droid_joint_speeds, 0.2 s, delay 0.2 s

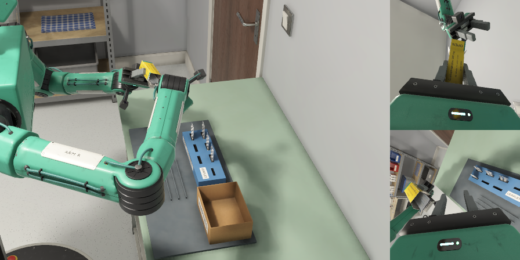R joints 91 36 -88 109 -82 45 35, 566 31 274, 13 73 -68, 61 -60 -52, 44. L joints 8 39 -22 121 -4 29 87, 503 141 307, 37 -72 59, 90 13 -41, 36. Torso joints 678. Base. Camera 352 -1312 1214, 16 77 -61, 98 -19 2

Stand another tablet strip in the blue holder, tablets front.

[-0.87, 0.05, 0.85, -0.11, 1.05, 0.10, -1.91, 0.60, 0.00, 0.00, 0.00, 0.00, 0.00, 0.00, 0.00, 0.72, 0.000, 0.000, 0.000, 0.00]
